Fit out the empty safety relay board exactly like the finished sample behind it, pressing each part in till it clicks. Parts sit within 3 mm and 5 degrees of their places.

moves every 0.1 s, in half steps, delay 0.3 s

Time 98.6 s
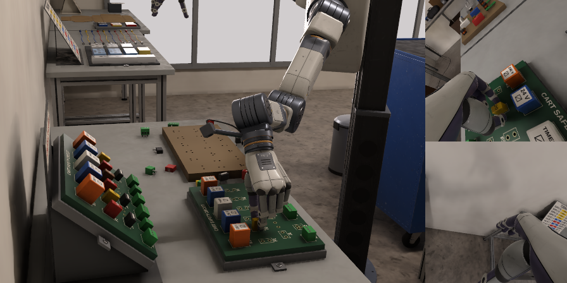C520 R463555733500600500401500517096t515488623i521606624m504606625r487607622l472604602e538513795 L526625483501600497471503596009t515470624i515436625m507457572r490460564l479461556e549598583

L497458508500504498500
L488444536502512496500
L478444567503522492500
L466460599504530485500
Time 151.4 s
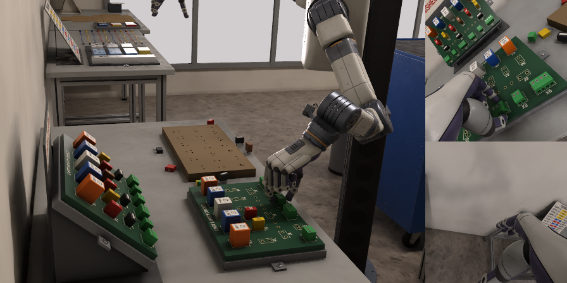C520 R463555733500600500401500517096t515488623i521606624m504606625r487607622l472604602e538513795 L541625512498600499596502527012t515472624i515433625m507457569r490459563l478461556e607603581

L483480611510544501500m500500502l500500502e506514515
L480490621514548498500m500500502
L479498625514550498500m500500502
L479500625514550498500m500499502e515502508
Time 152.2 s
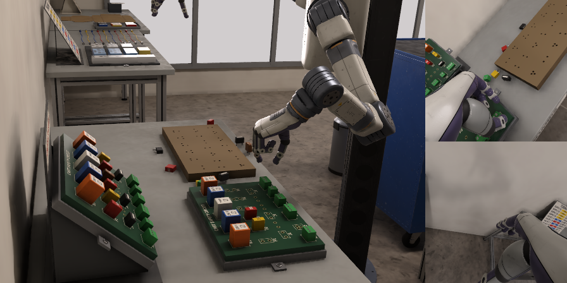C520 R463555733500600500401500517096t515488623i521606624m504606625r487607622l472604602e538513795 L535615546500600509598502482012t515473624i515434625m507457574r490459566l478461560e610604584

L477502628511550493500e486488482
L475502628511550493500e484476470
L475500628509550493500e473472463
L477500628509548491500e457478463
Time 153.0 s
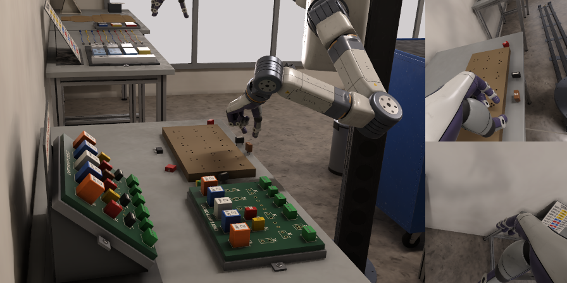C520 R463555733500600500401500517096t515488623i521606624m504606625r487607622l472604602e538513795 L528616595519597516566500425012t515473624i515434625m507456575r490459566l478461560e608596575

L487510574503528496500
L492514551503520496500
L494516531502512498500
L497514512
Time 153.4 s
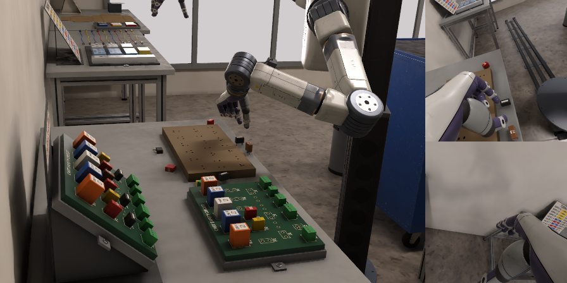C520 R463555733500600500401500517096t515488623i521606624m504606625r487607622l472604602e538513795 L524616615529595513543499410012t515473624i515434625m507456575r490459566l478461560e594594570

L498508504
hold
hold
hold
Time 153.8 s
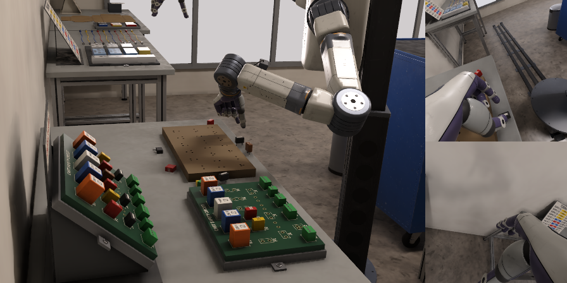C520 R463555733500600500401500517096t515488623i521606624m504606625r487607622l472604602e538513795 L523619622532594511534499406012t515473624i515434625m507456575r490459566l478461560e588593569

L500520500500504500500t500499500i500501500
L502540500502508500500t500495499i500505499m500500499r500500499l501500499
L502552500502508500500t500499500i500501500m499500500r500501500l501500500
L500552500500504500500t500496499i500504499m500500499
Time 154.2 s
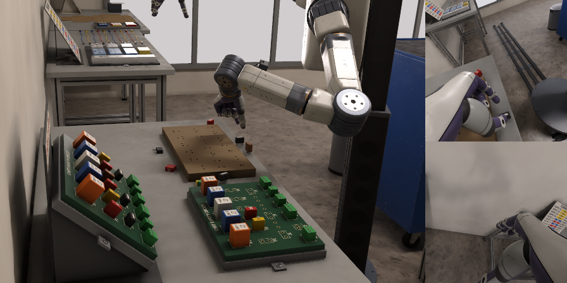C520 R463555733500600500401500517096t515488623i521606624m504606625r487607622l472604602e538513795 L523619623532594511534500406012t515473624i515434625m507456575r490459566l478461560e588594569

L500542500t500501500i500498500m500500501
L500528500
L500514500t500502501
hold
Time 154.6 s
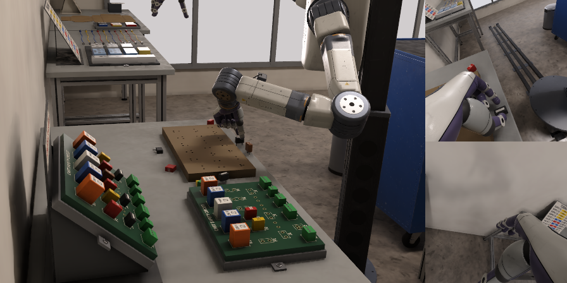C520 R463555733500600500401500517096t515488623i521606624m504606625r487607622l472604602e538513795 L524629623533594510530500404007t515469624i516437625m506456574r490460566l479461559e589595571

Lm500500499
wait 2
Lt500494500i500503501
hold
Lt500494500i500504500
Lt500495500i501507500
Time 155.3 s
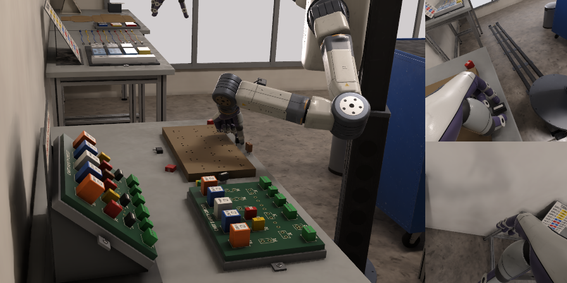C520 R463555733500600500401500517096t515488623i521606624m504606625r487607622l472604602e538513795 L523632622533594510530500405010t515471625i516435625m507456574r490460566l479461560e589596572

Lt500495500
Lt500498500i500503500
Lt500494497i500506497l500500499
Lt501488495i502511495m500500497r500500497l500500497
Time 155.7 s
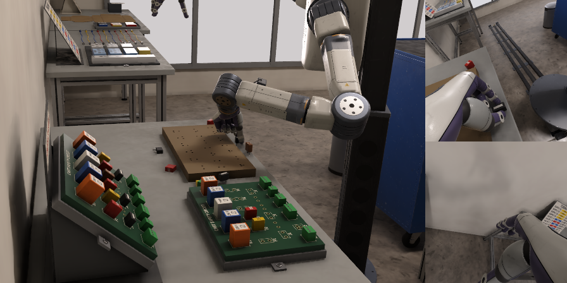C520 R463555733500600500401500517096t515488623i521606624m504606625r487607622l472604602e538513795 L523632622533594510530500405002t515465625i516439626m507456574r490460566l479461560e589596572

Lt501485494i502514494
Lm500500497r500500497
L500496500m500500497r500500497l501500498
L500488500m500500497r500500497l501499498
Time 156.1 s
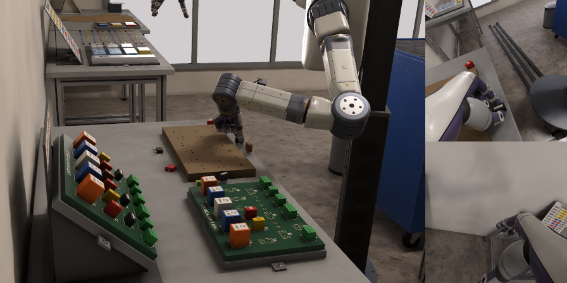C520 R463555733500600500401500517096t515488623i521606624m504606625r487607622l472604602e538513795 L523632622533594510530500405000t515464624i516441625m507456573r490460565l479461558e589596572

L500476496m500500497r500500497l501499498
L501462492500496500500m500500497r500500497l500500498
L500452470500486500500
L503448439500472500500t502486495m500500497r500499498l500500498
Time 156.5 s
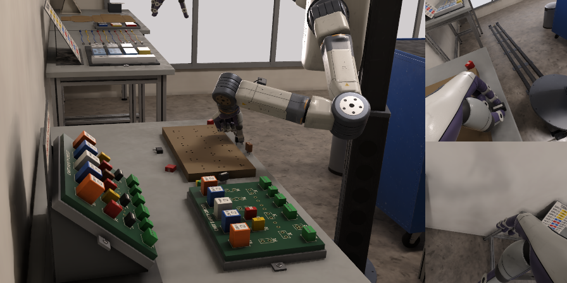C520 R463555733500600500401500517096t515488623i521606624m504606625r487607622l472604602e538513795 L523631622533594510530500405000t515463624i516441625m507456569r490460561l479460555e589596571

L503458409500460500500
L504472387500450500500m500500497r499499498l500499498
L505484374500444498500
L504492371500442498500
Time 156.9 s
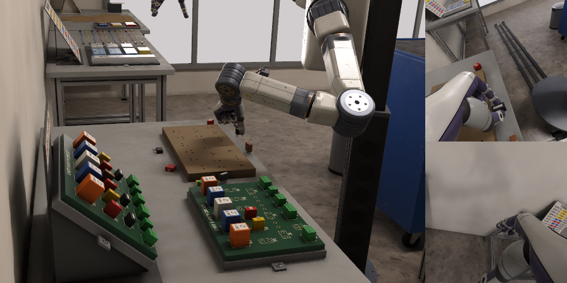C520 R463555733500600500401500517096t515488623i521606624m504606625r487607622l472604602e538513795 L523622617531594513538500408000t515463624i516441625m507456566r491460559l479460553e592594570

L504498369500440498500m500499499r500498499l500499499
L504500369500440500500
L506500368498440500500
L506500368498440500500
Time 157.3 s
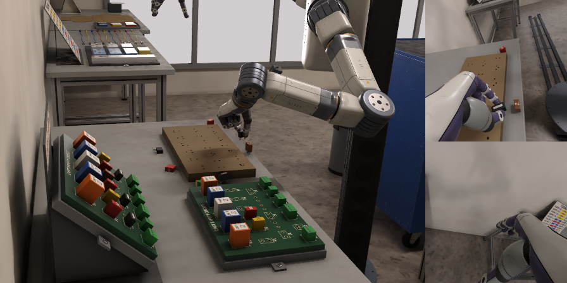C520 R463555733500600500401500517096t515488623i521606624m504606625r487607622l472604602e538513795 L524618594525594524568500427000t515463624i516441625m507456563r490459557l479459551e604594573

L504500371498442498500
L504500371498442498500
L504500371498442498500
L505500374498442500500
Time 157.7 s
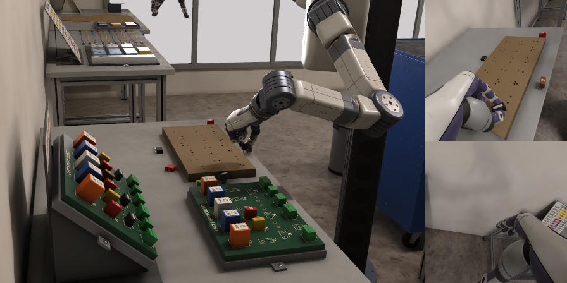C520 R463555733500600500401500517096t515488623i521606624m504606625r487607622l472604602e538513795 L525618569513594532591501459000t515463624i516441625m507455563r490458556l478458551e609595575

L504500383498446500500
L501500395498452500500
L500506415498460500500
L499516444498472500500e498494496
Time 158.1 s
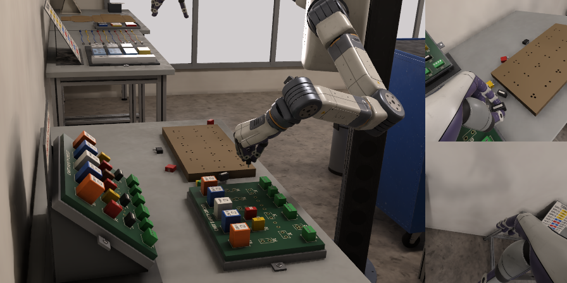C520 R463555733500600500401500517096t515488623i521606624m504606625r487607622l472604602e538513795 L525617545501594535600500497000t515463624i516441625m507455563r490458556l478458551e609594574

L500526470498484500500
L501528488
L500522496
hold
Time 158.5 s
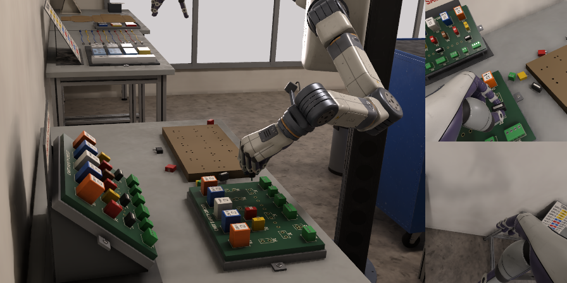C520 R463555733500600500401500517096t515488623i521606624m504606625r487607622l472604602e538513795 L525618528492594534597500524000t515463624i516441625m507455563r490458556l478458551e608593573

hold
hold
L502506504500494500500
L504510503498490502500
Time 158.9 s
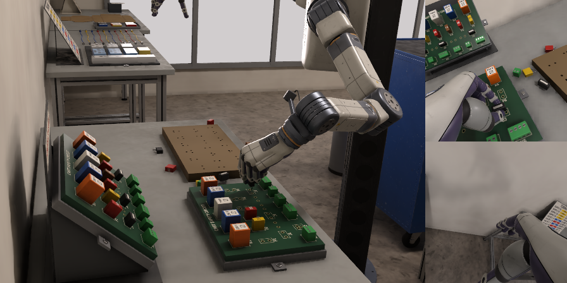C520 R463555733500600500401500517096t515488623i521606624m504606625r487607622l472604602e538513795 L525622526491594533597501526000t515463624i516441625m507455563r490458556l478458551e608593573

L506512503
L502510500
L500510500
L500510500
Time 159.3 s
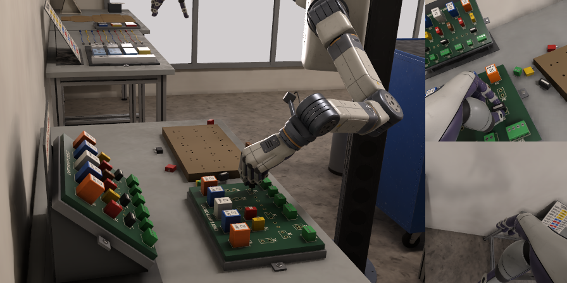C520 R463555733500600500401500517096t515488623i521606624m504606625r487607622l472604602e538513795 L526624527489594532595501530000t515463624i516441625m507455563r490458556l478458551e609595575

L500506500
hold
hold
hold
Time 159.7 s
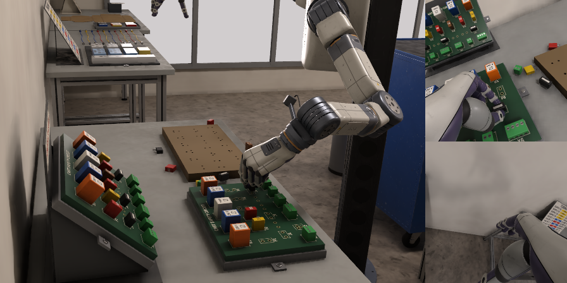C520 R463555733500600500401500517096t515488623i521606624m504606625r487607622l472604602e538513795 L526625527488594531595502530000t515463624i516441625m507455563r490458556l478458551e609596576

L500508500
L500514500
L500516500
L500514500
hold
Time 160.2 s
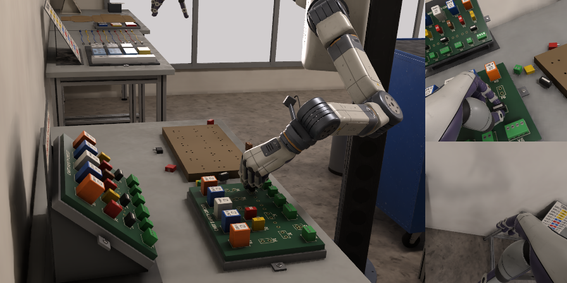C520 R463555733500600500401500517096t515488623i521606624m504606625r487607622l472604602e538513795 L526626527488594531595502530000t515463624i516441625m507455563r490458556l478458551e609596576

hold
L500514500
hold
hold
